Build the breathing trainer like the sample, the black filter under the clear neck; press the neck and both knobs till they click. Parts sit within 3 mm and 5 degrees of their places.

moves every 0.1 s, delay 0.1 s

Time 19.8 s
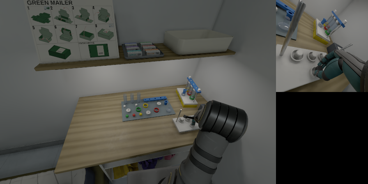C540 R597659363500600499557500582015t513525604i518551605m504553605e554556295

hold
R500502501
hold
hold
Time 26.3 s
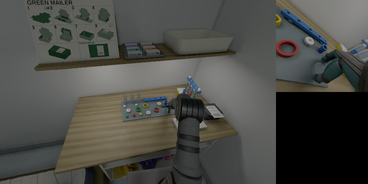C540 R564668400500600500525500597037t513513605i518562606m504563605e545571316

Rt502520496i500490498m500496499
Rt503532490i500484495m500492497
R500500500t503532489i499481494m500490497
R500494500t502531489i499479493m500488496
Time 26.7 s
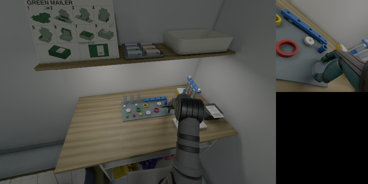C540 R564668400500600500525500597033t513517604i518562605m503563605e545571316

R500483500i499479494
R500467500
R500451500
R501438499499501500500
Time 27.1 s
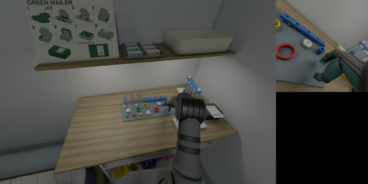C540 R564660400500600500525500597033t513517604i518561605m503563605e544567313

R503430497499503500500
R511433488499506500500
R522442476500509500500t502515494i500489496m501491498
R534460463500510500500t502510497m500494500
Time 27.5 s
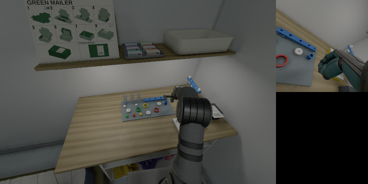C540 R566639397500600500530500596000t514541597i518546602m504550601e541559303

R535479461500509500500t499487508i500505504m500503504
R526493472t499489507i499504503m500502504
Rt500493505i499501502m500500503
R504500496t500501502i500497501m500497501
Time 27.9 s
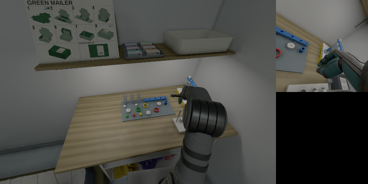C540 R575634388500600500537500593006t513532604i518550605m504551605e542554297

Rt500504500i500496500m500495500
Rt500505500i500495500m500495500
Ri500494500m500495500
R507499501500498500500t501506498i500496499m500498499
